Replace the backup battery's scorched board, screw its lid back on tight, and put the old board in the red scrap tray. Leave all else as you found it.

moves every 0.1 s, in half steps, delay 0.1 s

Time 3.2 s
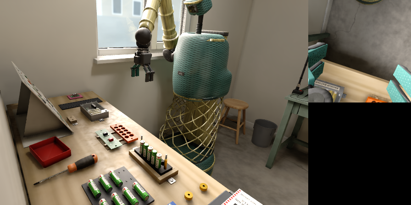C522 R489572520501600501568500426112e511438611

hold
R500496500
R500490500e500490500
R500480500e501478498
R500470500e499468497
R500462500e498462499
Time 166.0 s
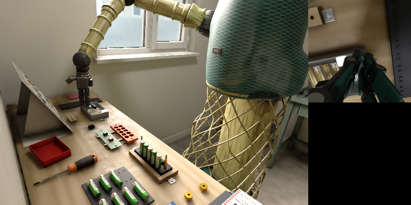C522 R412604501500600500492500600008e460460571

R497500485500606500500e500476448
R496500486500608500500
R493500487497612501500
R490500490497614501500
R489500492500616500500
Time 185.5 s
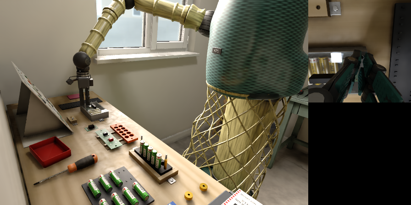C522 R412604501500600500474500597007e460465576

R496500486499606502500e498476456
R493500487499608502500
R490502488499610502500
R489502492499614502500
R488502493499616502500
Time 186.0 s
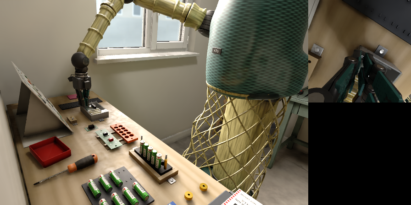C522 R411604498501600500569500572007e459458563

R486502497500616500500e504478446
R487502500500618500500e504480446
R487502502500618500500e507478440
R488502505500618500500e509478437
R489502508502618501500e509480437
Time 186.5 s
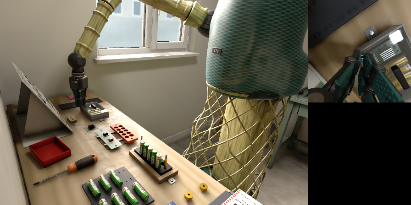C522 R407604497501600499595499470007e461451548

R492502511502618501500e511480436
R495502513502616501500e512482434
R498502512502616501500
R501502514500618500500
R504502514500618500500
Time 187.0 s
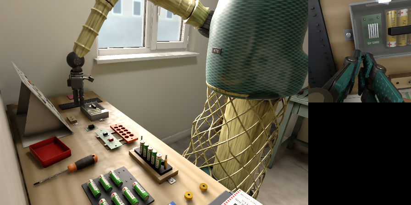C522 R405604500500600499514499401007e464446533

R507502513501618498500
R510502510501618498500
R513502509503616499500
R515502506502616501500
R517502502500618500500e519500438
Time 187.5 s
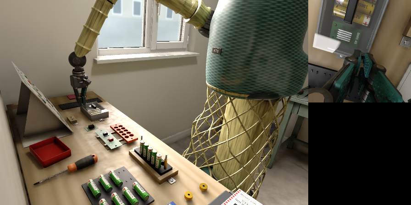C522 R406604504500600499417500445007e468444517

R516502500501618498500e520504436
R514502496501602498500
R506502497500558500500
R502502496500518500500
R501502498
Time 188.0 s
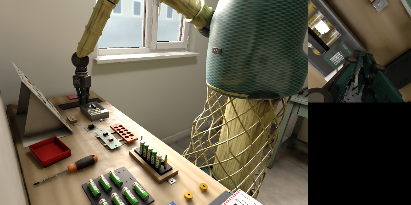C522 R409604504500600500406500533007e473444502

hold
R498502499500484500510
R494502499500440500500
R489504499500398500500
R486502501500382500500
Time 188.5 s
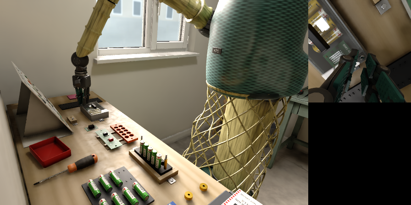C522 R409604504500600500401500516017e472444505

R488502498500380500500
R488502493500382500500
R488502489501382503500e481508562
R490502488501382503500
R495502488500382500500
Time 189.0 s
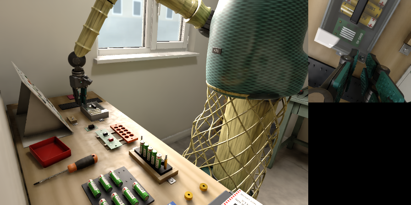C522 R406604502500600500443500418017e467444522

R499502486500384500500
R503502486500384500500
R508502486500382500500
R508502489500382500500e489518560
R510502490501384503500e489520560
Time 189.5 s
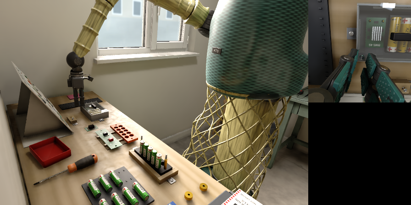C522 R406604499501600500550500413017e463448537

R513502493502384501500e490522558
R514502496500382500500
R514502499500382500500
R517502502500384500500
R513502505500384500500
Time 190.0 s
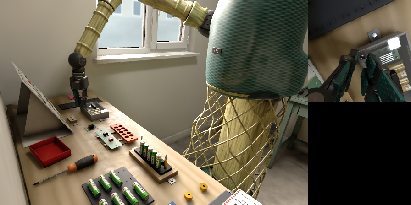C522 R409604497500600500600500508017e460453553

R512502507502386501500e497528557
R511502508502388501500
R510502512500390500500
R506502514500392500500
R502502513502396501500e501528546
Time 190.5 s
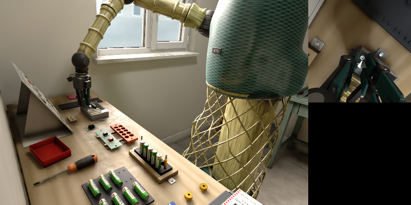C522 R412604499500600500539500592017e459460568

R501504512502398501500e501534546
R499504511500400500500e503558567
R496504512500400500500e505596589
R494504515502414501500e508584574
R494504511502452501500e507540538
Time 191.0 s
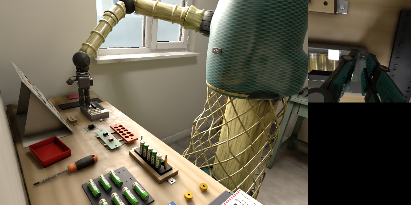C522 R412604502500600500445500584018e460474585

hold
hold
hold
R506504494498546499483e494448456
R509504487498592499500e490398404
